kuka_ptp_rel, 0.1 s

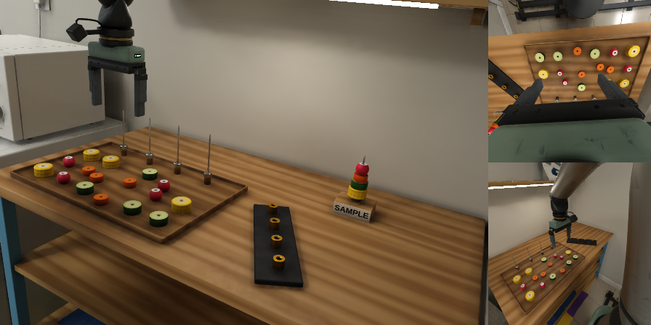R joints 1 9 -24 110 4 62 -26, 433 -164 235, 0 0 -100, 0 100 0, 110. Torso joints 534. Base. Camera -179 -794 454, 82 44 -36, 49 -86 8

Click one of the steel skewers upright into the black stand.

PTP_REL {A1 0.03, A2 1.03, A3 -0.11, A4 -1.17, A5 0.36, A6 0.77, A7 1.27}
SET_base({forward 0.0, left 0.3, turn_left 0.00})
